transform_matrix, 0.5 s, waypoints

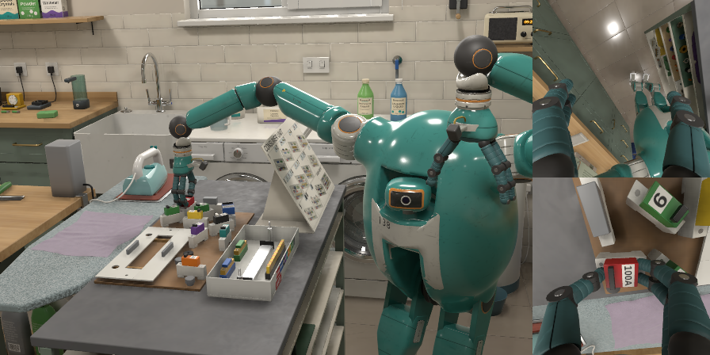R 231 -741 953, 1 1 -100, 91 41 1, 38, tips 0 -28 145, 12 28 146, -12 27 146. L 404 305 1252, 0 0 -100, 0 -100 0, 126, tips 0 75 145, 12 -74 147, -12 -74 147. Base. Camera 1467 837 1647, -68 -67 -30, -69 72 -5
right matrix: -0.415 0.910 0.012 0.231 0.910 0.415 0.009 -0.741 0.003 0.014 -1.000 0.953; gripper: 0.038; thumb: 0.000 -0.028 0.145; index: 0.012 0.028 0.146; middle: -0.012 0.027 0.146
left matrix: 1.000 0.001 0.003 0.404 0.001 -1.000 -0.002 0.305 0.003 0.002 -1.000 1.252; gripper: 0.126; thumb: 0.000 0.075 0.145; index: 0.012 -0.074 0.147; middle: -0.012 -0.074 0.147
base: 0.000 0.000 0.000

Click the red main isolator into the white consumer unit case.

right matrix: -0.373 0.928 0.012 0.239 0.928 0.373 0.009 -0.725 0.004 0.014 -1.000 1.023; gripper: 0.023; thumb: 0.000 -0.005 0.137; index: 0.012 0.010 0.141; middle: -0.012 0.009 0.141
left matrix: 1.000 0.001 0.003 0.405 0.001 -1.000 -0.002 0.305 0.003 0.002 -1.000 1.252
